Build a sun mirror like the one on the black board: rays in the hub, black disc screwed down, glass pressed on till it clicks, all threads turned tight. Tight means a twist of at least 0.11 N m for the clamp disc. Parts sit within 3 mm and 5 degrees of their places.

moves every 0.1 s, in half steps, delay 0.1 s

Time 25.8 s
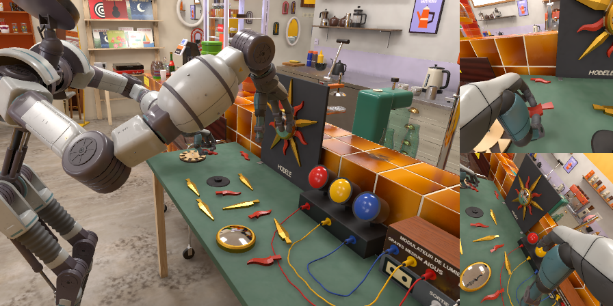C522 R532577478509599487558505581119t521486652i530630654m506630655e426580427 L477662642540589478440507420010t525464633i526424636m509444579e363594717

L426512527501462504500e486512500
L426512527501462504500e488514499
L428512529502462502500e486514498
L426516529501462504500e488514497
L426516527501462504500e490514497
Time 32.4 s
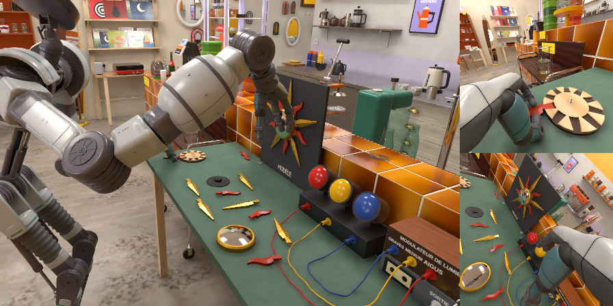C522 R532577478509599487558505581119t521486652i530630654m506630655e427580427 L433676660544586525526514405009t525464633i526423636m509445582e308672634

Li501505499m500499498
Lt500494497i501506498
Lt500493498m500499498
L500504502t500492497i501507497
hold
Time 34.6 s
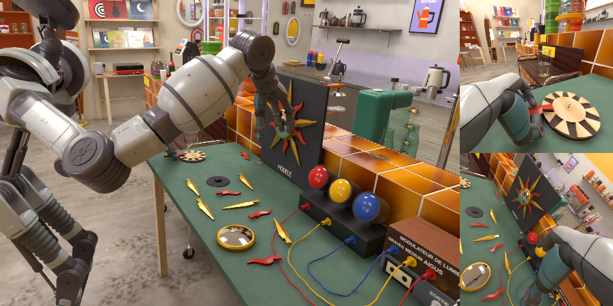C522 R532577478509599487558505581119t521486652i530630654m506630655e426580427 L435674660549583527528514405009t525463633i526423636m509445581e308672633

L502508500e497498506
L502504500
hold
hold
hold
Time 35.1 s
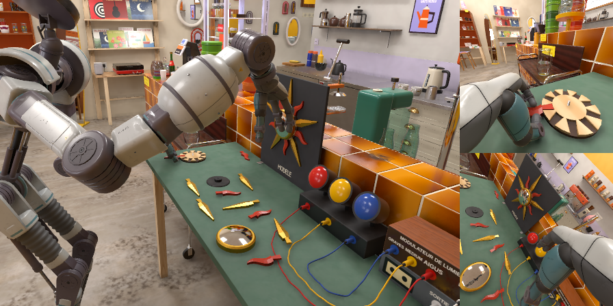C522 R532577478509599487558505581119t521486652i530630654m506630655e426580427 L435676660549583527528514405009t525463633i526423636m509445581e307672633

hold
Rm500499500
Ri497500500m500482500
Ri494500500m500450485
Ri493500499m502433457
Ri494500499m503445442
Rm503473454
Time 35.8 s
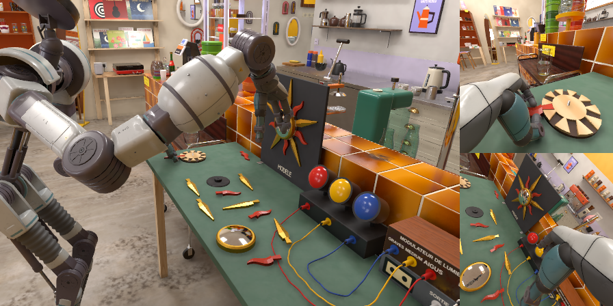C522 R532577478509599487558505581098t521486652i525629653m506581639e426580427 L435676660549583527528514405009t525463633i526423636m509445581e307672633

Ri499500500
hold
hold
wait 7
R500506500500504502500t500501501i500492502 Lt500498499m500500501
R500514502500510504500t500505501i500488502 Lt500499500i500501500m500500501
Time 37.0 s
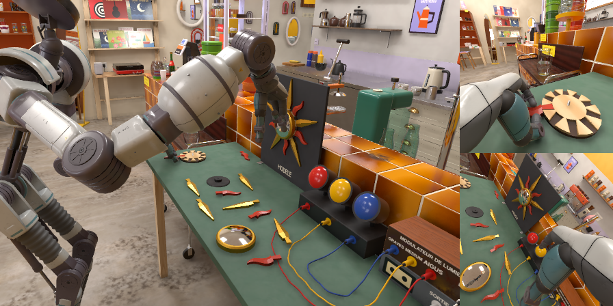C522 R532577478509599487558505581085t521486652i522629653m509554593e426580427 L435676660549583527528514405009t525463633i526423636m509445581e307672633

R502526502499518508500t500508501i500486501 Lt500501500i500499500m500500499
R502534502499526510500t500511501i500488500 L500498500m500500499
R504542502501532512500t500512501i500490500 L500488500t500502500i500498500
R502546502501536512500i500490499 L500474502t500503500i500496500m500500503
R502548502499538510500t500505499i500489494 L499454510500502500500t499505500i499493499m500501507
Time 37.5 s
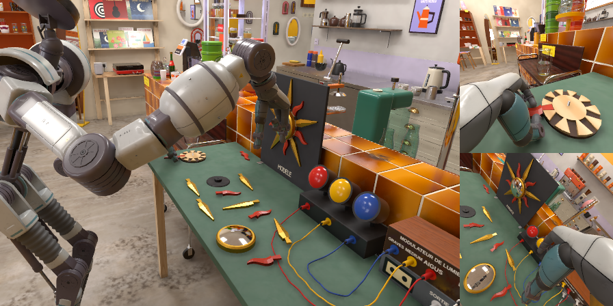C522 R532584478499599486572511569063t522499655i522611654m509554593e426582427 L435675660549583527528514405010t525464633i526422636m509445581e308672633

R502550502499538510500t500506499i501489488 L495444526500506504500t499505500m500501509e514502504
R504550502499538508500t500509500i502490484 L487454557501512510500t499503500i499496499m500500507e500498514
R504550500499538508500t500509498i503491486 L481470584504518517500m500500505e484486548
R502548500499538506500t500510492i502491492 L479476600506520519500t500499500m500500503e472474581
R502548502500538504500t502511484i501497497 L477478604506520519500m500500502e466464595
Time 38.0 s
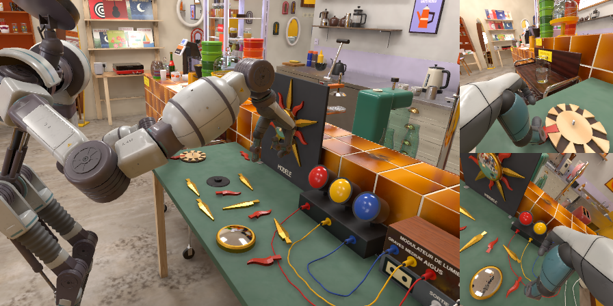C522 R532598478485598488590519540043t522510653i524593638m509554593e426587428 L432664671545586524519517403019t524470633i525415635m509446590e308671638

R502550500500538504500t502511482i500497500 L477478602506520517500e462460594
R502554496500538502500t501510487i500497500 L477476600506522517500m500500501e460456592
R502554496500538500500t500509494 L477474600508522517500e461450590
R502552496498538500500t500501501m500500499 L478470598510520515500e461446586
R502552496498538498500t501506500i502491497m500500497 L478470598510520515500e460442580
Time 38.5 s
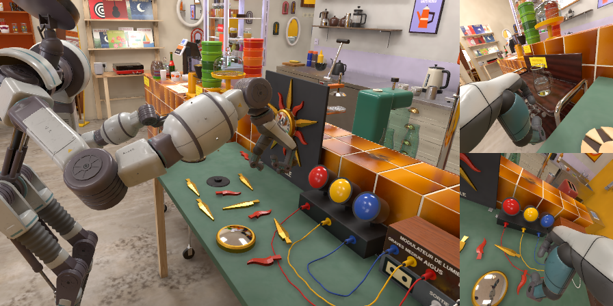C522 R532611478479598495598521506023t524527634i525586635m509554593e424592428 L426659698534592521496524403018t524469633i525415635m509446593e299660663

R503552494498540498500t500497499i500499500m500500499 L480468598510520515500e460440576
R503552492499540496500t500501498i500501500m500500501 L480464596510520513500e461436570
R503552492499538494500t500500498i499503501 L478462594510520513500e460436564
R501552490499538492500t500504500i499502501 L478460592512520514500e461436558
R499552490499538490500t500503500 L479462590513520512500e464438550
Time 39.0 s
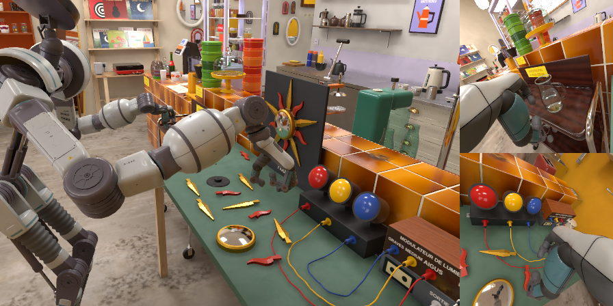C522 R533625477481598501594519471020t524528633i526584635m509554593e422599429 L420650724525594524475531408018t524469633i525415635m509446593e289644682

R499552490499536488500i500501500 L482466580513516510500e469444540
R499552488501536488500 L486472567511514507500
R500552486501536488500 L490480547507510505500
R500552486500536486500 L492488531505506505500
R498550486500536484500 L496492520504504502500
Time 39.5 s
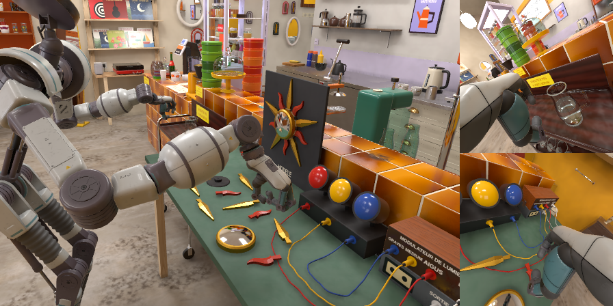C522 R533638474492599507580510441018t524531633i525585635m509554593e417607430 L415643743521593530459536416018t524469633i525415635m509446593e281631692

R496548485500536482500e478528499 L497494510
R494550485502534480500 L497498506
R494548485503532478500 L500498502
R492548483503532478500
R492546483503532478500
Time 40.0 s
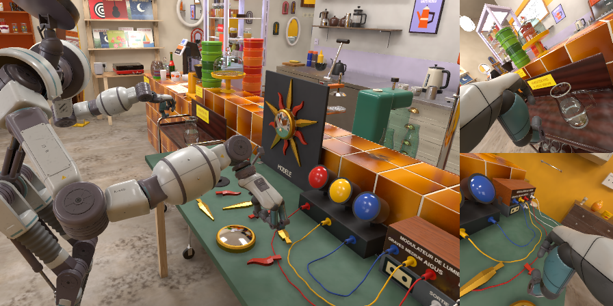C522 R533651470512599509558500419018t524531633i525585635m509554593e411615430 L414641747520593531457537417018t524469633i525415635m509446593e280629693

R490546483505530476500
R488544484505528474500
R486540484505526476500e470528498
R488534486505522478500
R491524489502516484500
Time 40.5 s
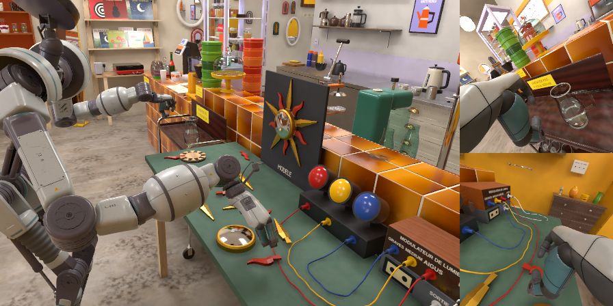C522 R531663466535594507534494406018t524531633i525585635m509554593e403625430 L414641746520593531458537417018t524469633i525415635m509446593e280629693

R493518493501510490500
R497508496501506494500
R498506498500504496500
R500502500
hold
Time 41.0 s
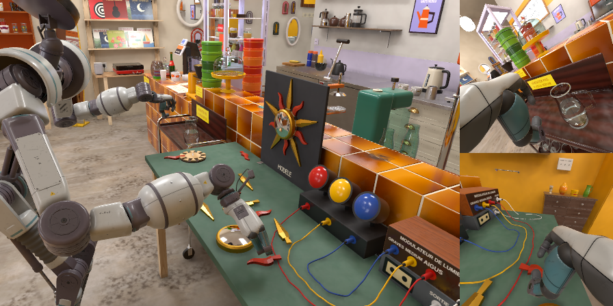C522 R530667464544590505524493403018t524531633i525585635m509554593e399628430 L414641746520593531458537417018t524469633i525415635m509446593e280629693

hold
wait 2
R503512494
R505524489
R508542485
R510548483
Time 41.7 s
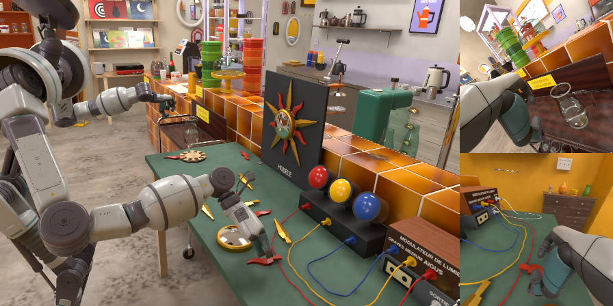C522 R530669463544590505524493403018t524531633i525585635m509554593e399628431 L414641747520593531458537417018t524469633i525415635m509446593e280629693

R507546489e496506503
R503534494
R500520498500500500500
R498514500
hold
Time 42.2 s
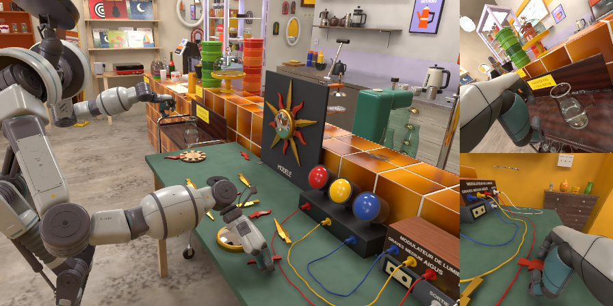C522 R532679461544590505524494403017t524532633i525585635m509554593e398630432 L414641746520593531458537417018t524469633i525415635m509446593e281629693

R500508500
Rt499499501
hold
Rt499500501i500499500
Rt499503501i500495500
hold
Rt499504501i501495500
Ri501495501
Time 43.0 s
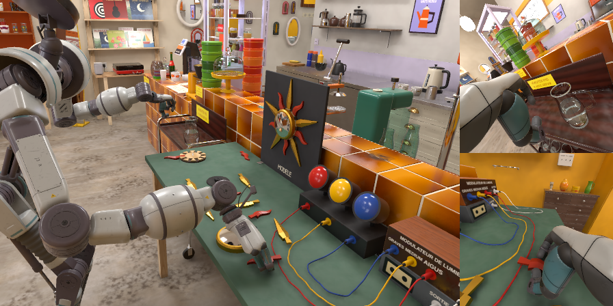C522 R531679461544590506524494403014t525534632i526581635m509554593e398631432 L414641747520593531458537417018t524469633i525415635m509446593e280629693

hold
Rt499498500i499500500
Rt499500499i500498498m500500498
Rt499503498i500496497m500499496
Rt499506499i501494497
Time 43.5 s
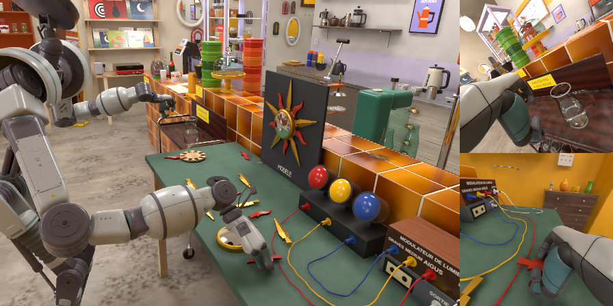C522 R532679461544590505524494403011t525534632i526578635m509554592e398631432 L414641747520593531458537417018t524469633i525415635m509446593e280629693

R500502498i501495498m500500496
R500490498t499505499i501494498m500500496
R500476500t499506498i501494498m500500496
R497452510500498500500t500505499i501495499m500500496
R489440525500494500500t500503499i501497499m500500496
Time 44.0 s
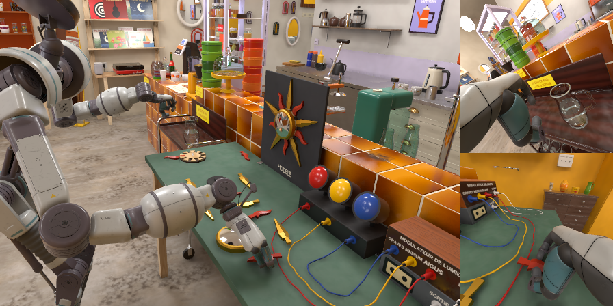C522 R531676461544590505524494403009t525536633i526577635m509554586e398630432 L415641746520593531458537417018t524469633i525415635m509446593e281629693

R475452555500490500500t500502499i500497499m500500496e499490490
R463476584500486500500m500501497e498502498
R460490598500482500500t500503499e495512507 L500502500
R459494600500482502500t500504499i501496499m500502498e496516514
R457494600500482500500t500505498i501495498e500516516
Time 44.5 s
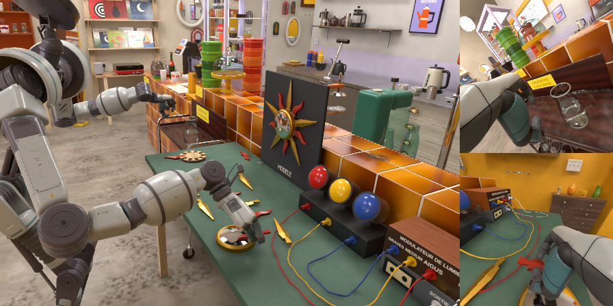C522 R524667479543590510536493407010t525536633i526577635m509555581e398630431 L414641746520593531458537417018t524469633i525415635m509446593e280630693

R457496601500482500500m500501498e500516518
R457494600500482500500t501506498i501494498e503516521
R459490600502482502500i501494497e507516523
R457496600502482502500t501508497i501493497e507520527
R459492600500482500500e508518529
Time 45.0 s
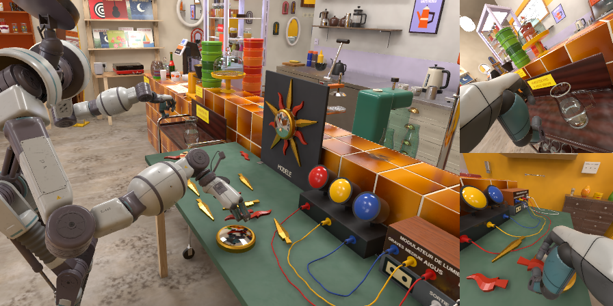C522 R512665506541590517550494414010t525536633i526577635m509556579e398634436 L414642746520593531458537417018t524469633i525415635m509446593e280630693

R459496600500482500500t500507498i501494498e510518531
R457498600500480502500t500504499i501496499e510520533
R457496600502480502500m500500501e511520538
R457496600502482500500t500503499e511520540
R459498600500482500500m500499502e513520544
